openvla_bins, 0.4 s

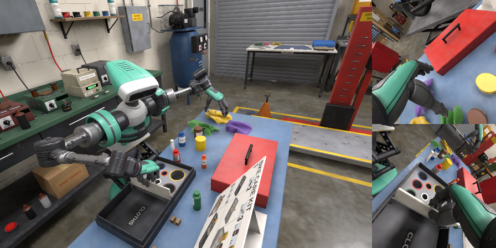R -146 230 769, 11 85 51, 50 -49 71, 1, tips 14 38 124, 25 53 125, 6 54 125, -10 43 56, -22 42 51. L 160 -65 1077, 5 87 49, -82 -24 51, 96, tips 15 12 123, 21 -106 124, 4 -106 125, -13 -107 122, -28 -104 102. Base. Camera 663, -5 -87 -49

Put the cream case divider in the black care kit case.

128 138 134 128 128 128 1 128 128 128 128 128 128 128 128 128 128 128 128 128 128 128 128 128 128 128 128 128 255 128 128 128 128 128 128 128 128 128 128 128 128 128 128 128 128 128 128
